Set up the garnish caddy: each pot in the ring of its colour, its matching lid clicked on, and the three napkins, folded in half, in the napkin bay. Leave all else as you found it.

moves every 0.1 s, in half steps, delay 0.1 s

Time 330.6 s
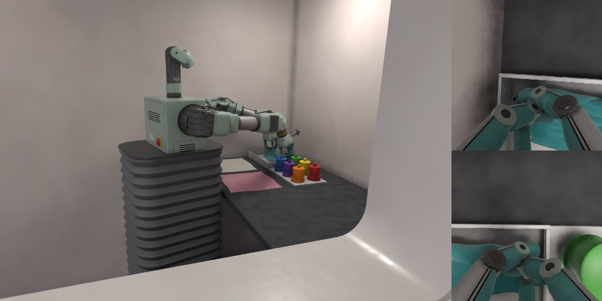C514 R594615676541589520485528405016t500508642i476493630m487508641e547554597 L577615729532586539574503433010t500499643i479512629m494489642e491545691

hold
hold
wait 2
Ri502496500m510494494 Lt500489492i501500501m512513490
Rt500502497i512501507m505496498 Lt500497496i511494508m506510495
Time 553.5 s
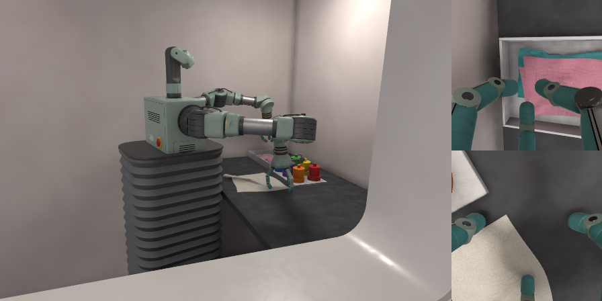C514 R566624585510599498438505422099t500442646i550529646m451530647e565547519 L568599720516595527573507432022t500519647i516490646m484491646e488534693

Rm502500500
hold
Rm501499500
hold
Rm500499500
L495496497t500508500i508496500m493495500
R498496500 L493496491500498500500t500517500i515492500m485491500
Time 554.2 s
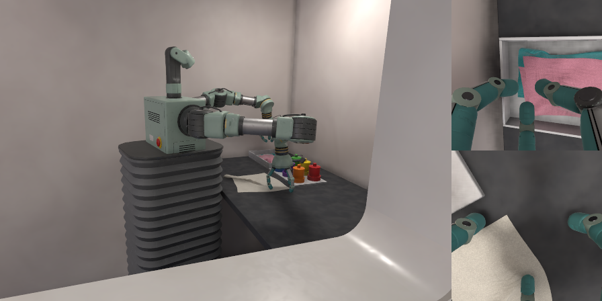C514 R566624584510599498438505422099t500442646i550529646m451530646e565547518 L568599720516595527573507432022t500519647i516490646m483491646e488534693

R498494500 L489492483t500524500i521488500m479488500
R498490498m500499500 L486490476498496502500t500526500i524486500m476486500
R496488499m499499500 L483488466497494505500t500524500i522487500m478487500
R496486499m499500500 L482486458497492505500
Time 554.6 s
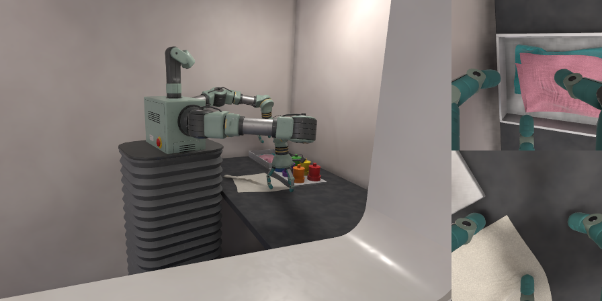C514 R566623584510599498438505422099t500442646i550529646m451529646e565547517 L567598718515595527574508434075t500546647i539478647m461478647e488532693

R494484499m499500500 L479484451497492505500
R494482499 L477480443497492507500
R492480497 L475478437495490507500
R489480496 L474478433495490507500
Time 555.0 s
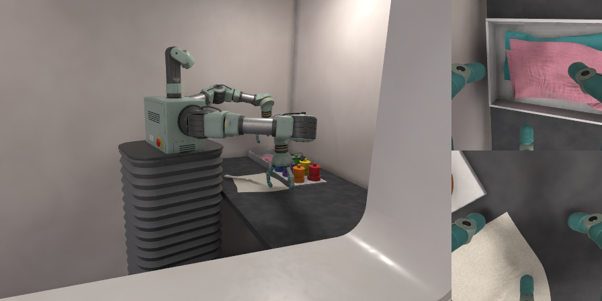C514 R566621584511599498438505422099t500442646i550529646m450529646e565546517 L564595710510596526577509437100t500558647i550471647m450471647e487528693

R487482496498502500500 L472478431495488507500
R485482496 L472478431495488509500
R485484496 L472478431495488509500
R485486494498500502500 L474480433495488509500
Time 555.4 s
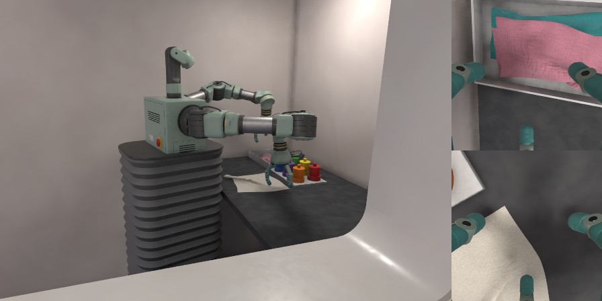C514 R564618583510599497438504422099t500442646i550529646m450529646e565544517 L559592698505597524581511442100t500558647i550471646m450471647e487524692

R483488492498500502500 L472484431495488507500
R481488493498500502500 L470488432495488505500
R481490493498502502500 L466496432495488505500
R481490493 L464504437496488503500
